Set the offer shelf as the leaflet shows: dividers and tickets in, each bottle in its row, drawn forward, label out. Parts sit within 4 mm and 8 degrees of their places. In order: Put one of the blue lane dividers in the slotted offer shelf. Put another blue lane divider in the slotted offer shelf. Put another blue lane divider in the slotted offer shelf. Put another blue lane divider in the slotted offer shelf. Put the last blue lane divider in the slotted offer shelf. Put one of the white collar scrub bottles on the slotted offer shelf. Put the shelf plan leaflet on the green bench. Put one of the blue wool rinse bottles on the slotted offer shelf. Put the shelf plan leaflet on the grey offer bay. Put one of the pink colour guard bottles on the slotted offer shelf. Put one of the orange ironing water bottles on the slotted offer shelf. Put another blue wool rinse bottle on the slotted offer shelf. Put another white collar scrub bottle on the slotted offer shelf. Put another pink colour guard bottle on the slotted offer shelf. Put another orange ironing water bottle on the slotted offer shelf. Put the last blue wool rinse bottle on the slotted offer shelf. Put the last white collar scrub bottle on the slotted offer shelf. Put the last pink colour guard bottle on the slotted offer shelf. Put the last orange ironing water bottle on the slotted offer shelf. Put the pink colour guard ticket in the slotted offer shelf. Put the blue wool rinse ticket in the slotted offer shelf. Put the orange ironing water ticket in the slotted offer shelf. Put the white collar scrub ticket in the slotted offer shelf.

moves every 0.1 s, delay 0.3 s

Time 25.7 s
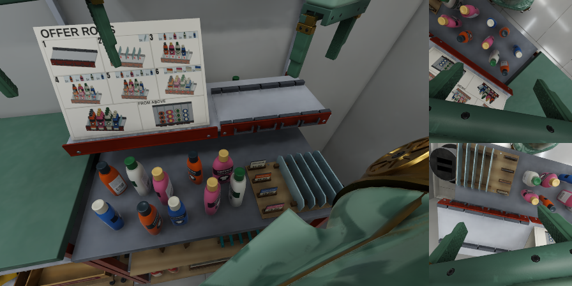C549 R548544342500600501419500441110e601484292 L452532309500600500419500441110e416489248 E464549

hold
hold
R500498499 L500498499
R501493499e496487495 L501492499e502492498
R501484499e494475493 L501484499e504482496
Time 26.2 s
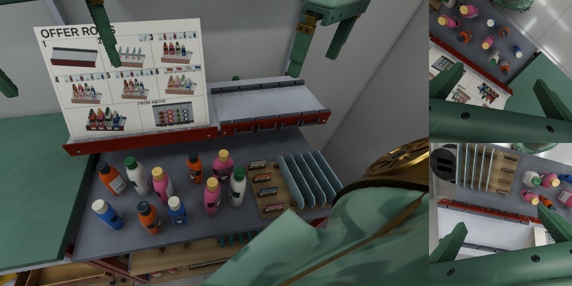C549 R548544342500600501419500441110e601484292 L452532309500600500419500441110e416489248 E464549

R500477499e496472495 L501477498e506476496
R500475499e500477499 L500475498e506476496
R500478500e500478500 L500478500e505478497
R500483501e498477499 L500484502e503480498
R499490501e498484500 L499491501e501487499
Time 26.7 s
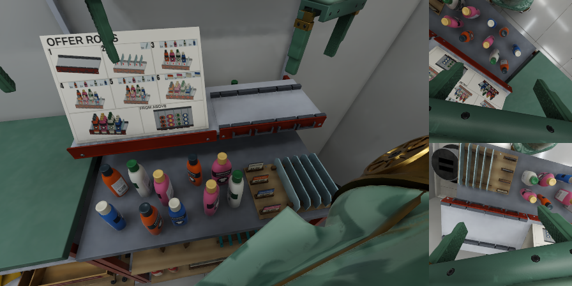C549 R547543344500600501419500441110e598481292 L451531311500600500419500441110e417488249 E464549

hold
hold
hold
hold
hold
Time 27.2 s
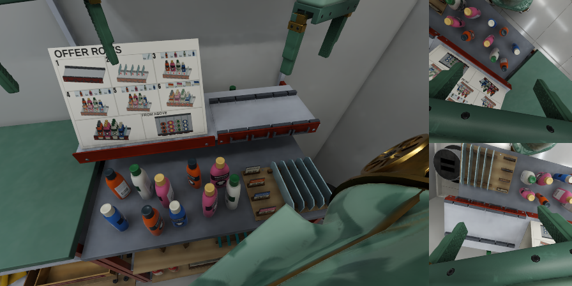C549 R546544345500600501419500441110e596480294 L450533312500600500419500441110e417488249 E464549

L500499500 E495507
E486521
E478533
E480530
R500500499
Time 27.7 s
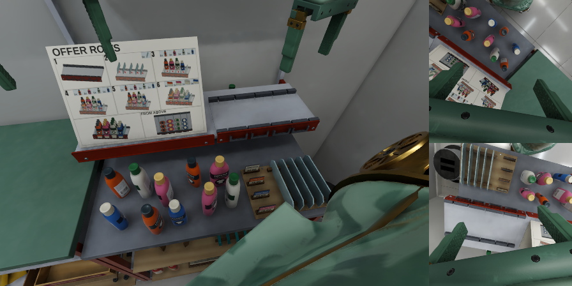C550 R545544346500600501420500440110e596480295 L449532312500600500420500440110e417488248 E463550

hold
hold
hold
hold
hold
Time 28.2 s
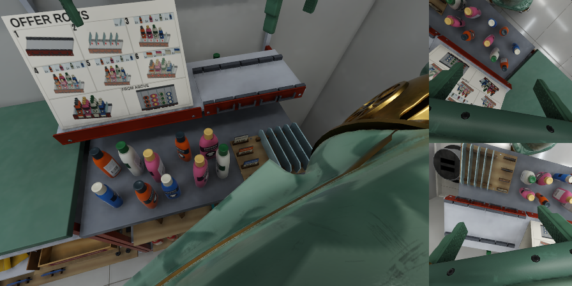C556 R536542351500600501425500434110e591478304 L443530310500600500425500434110e416486244 E459556

R503500504502501500460 L496499494500499500500
R505501509505501501460e509509502 L492499488500498500500
R505501511506502501460e511512505 L486499480500497500500
R507502512506502500460e510512506 L480499473500496500500
R509504518508503500465e514518509 L475499467500495500500
R512505525511504500500e516522509 L471499462500495500500
R518506535515504500500e515522506 L471499461500494500500
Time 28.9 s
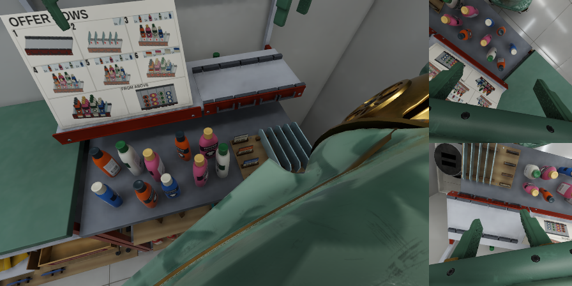C556 R537543354499600506423503436059e594481305 L440530305500600500426500432110e412485239 E459556

R522506543519504500500e516522503 L471499460499494500500
R523505545521503500500e516524502 L471499460499494500500
R523504546522501499500 L470499460499494500500
R521502545523499499500 L470500460499494500500
R518501543523498499500 L470499460499494501500
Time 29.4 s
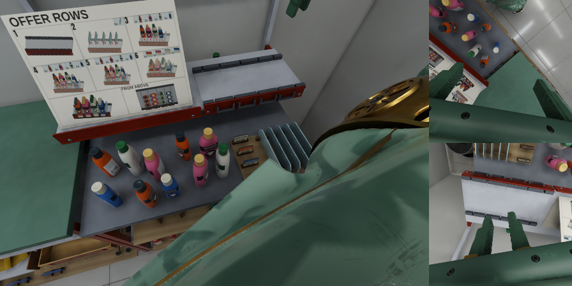C556 R546546370500596529419517444024e602492308 L425530285500600501434501425110e398486219 E459556

R514500538522495499500 L470499460499494501500
R511499535521493499500 L470499459499494500500
R507499528518492499500 L470500459499494500500
R503500521516492498500 L470499460499493500500
R500500514512493498500 L470499460499493500500
